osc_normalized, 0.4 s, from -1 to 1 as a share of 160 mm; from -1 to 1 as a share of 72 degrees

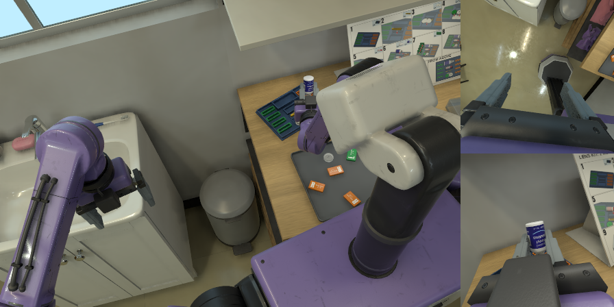R 661 -256 928, 89 -45 -3, -45 -89 0, 31. L 340 341 1205, 0 0 -100, 0 -100 0, 94. Base. Camera -71 197 1827, 56 -12 -82, -39 -91 -14

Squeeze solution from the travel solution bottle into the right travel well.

[0.000, 0.000, 0.000, 0.000, 0.000, 0.000, 0.98, 0.000, 0.000, 0.000, 0.000, 0.000, 0.000, -1.00, 0.000, 0.000, 0.000]
